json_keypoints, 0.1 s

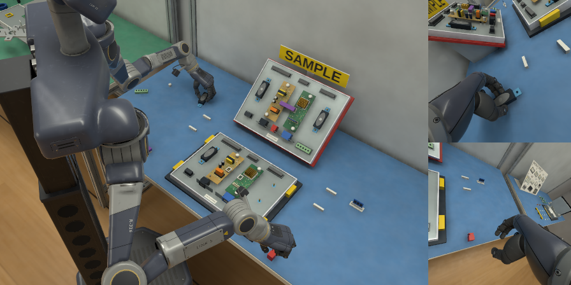R 417 -403 953, 0 0 -100, 98 -21 0, 28, tips 15 25 124, 24 68 125, 6 69 125, -10 41 66, -21 39 59. L 494 438 819, 0 0 -100, -74 68 0, 26, tips 15 -25 124, 24 -67 125, 6 -66 125, -10 -40 66, -21 -39 60. Base. Camera 61 -861 1978, 24 64 -73, 94 -34 1
{"right": {"points": [416.8, -402.6, 1073.1, 393.1, -397.9, 953.1, 440.3, -408.1, 953.1], "thumb": [14.7, 25.1, 124.2], "index": [23.7, 68.3, 125.1], "middle": [5.8, 68.5, 125.1], "ring": [-9.6, 40.7, 65.6], "little": [-21.4, 39.3, 59.4]}, "left": {"points": [494.0, 437.6, 938.7, 477.3, 453.2, 818.7, 511.1, 422.0, 818.8], "thumb": [15.0, -25.4, 124.3], "index": [24.2, -66.5, 125.1], "middle": [5.9, -66.2, 125.5], "ring": [-9.8, -40.1, 66.2], "little": [-21.4, -38.8, 59.7]}, "base": [0.0, 0.0, 0.000]}

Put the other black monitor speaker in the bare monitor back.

{"right": {"points": [416.8, -402.5, 1073.1, 392.9, -397.7, 953.1, 440.4, -408.0, 953.1], "thumb": [14.8, 24.8, 124.2], "middle": [5.8, 68.6, 125.1], "ring": [-9.6, 40.8, 65.2], "little": [-20.9, 39.4, 59.0]}, "left": {"points": [494.0, 437.7, 938.7, 482.6, 448.4, 818.6, 505.8, 427.0, 818.7], "thumb": [15.0, -26.4, 124.3], "index": [23.2, -66.5, 125.1], "middle": [5.9, -65.2, 125.5], "ring": [-9.9, -40.1, 65.6], "little": [-21.2, -38.7, 59.8]}, "base": [0.1, 0.2, -0.001]}
